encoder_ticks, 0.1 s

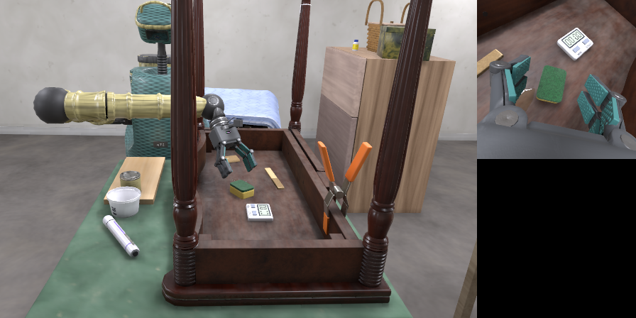R joints 105 9 91 110 62 73 76, 652 300 987, 59 39 -70, 54 -84 0, 85. Torso joints 474. Camera 1775 208 1457, -93 7 -36, 6 100 4
3244,2151,3082,3301,2750,2878,2908,85,474

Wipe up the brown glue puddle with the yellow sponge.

3231,2147,3068,3298,2731,2865,2909,85,474
